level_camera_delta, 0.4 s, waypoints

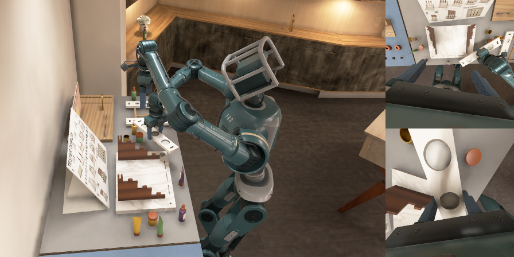R -83 1085 1451, 0 100 0, 74 0 67, 58. L -113 736 1227, 0 100 0, 10 0 100, 110. Base. Camera 1188, 6 58 82, 99 -10 0

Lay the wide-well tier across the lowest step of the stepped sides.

R519497351500548500490 L500500500 B500500500
